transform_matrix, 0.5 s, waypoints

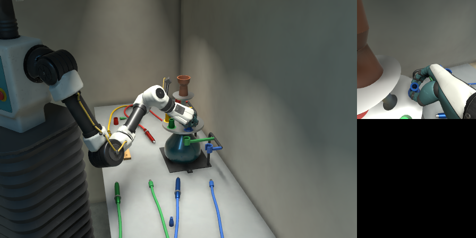R 473 -420 226, 54 9 -84, 16 -99 0, 18, tips 15 30 125, 25 62 126, 7 63 126, -10 43 56, -22 42 51. Base. Camera -749 -1050 922, 78 44 -44, 49 -87 1
matrix: 0.826 0.156 0.541 0.473 0.129 -0.988 0.089 -0.420 0.548 -0.004 -0.836 0.226; gripper: 0.018; thumb: 0.015 0.030 0.125; index: 0.025 0.062 0.126; middle: 0.007 0.063 0.126; ring: -0.010 0.043 0.056; little: -0.022 0.042 0.051
base: 0.000 0.000 0.000

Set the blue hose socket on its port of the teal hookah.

matrix: 0.808 -0.274 0.522 0.473 -0.229 -0.962 -0.150 -0.419 0.544 0.001 -0.839 0.224; gripper: 0.003; thumb: 0.018 0.051 0.117; index: 0.023 0.053 0.122; middle: 0.006 0.051 0.120; little: -0.022 0.042 0.052
base: 0.000 0.000 0.001
